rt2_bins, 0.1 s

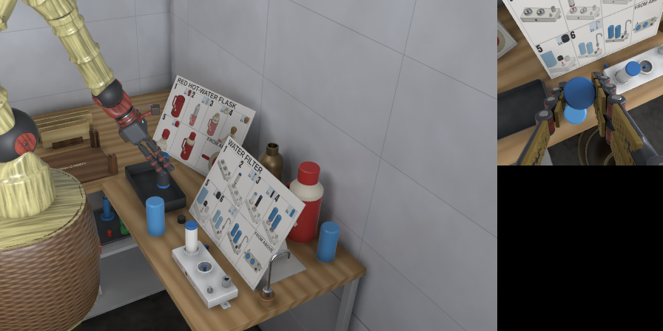R 428 131 271, 51 -12 -85, -23 -97 1, 33. Camera 85 -1185 1156, 36 76 -55, 92 -39 5

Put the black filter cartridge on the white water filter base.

0 128 109 128 128 129 119 209
